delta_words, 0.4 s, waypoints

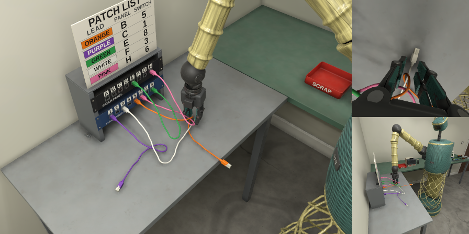R 55 987 967, 3 100 6, 91 -1 -42, 30. Base. Camera 1029, -1 72 70, 100 2 0

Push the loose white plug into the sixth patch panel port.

R down 25 B500500500
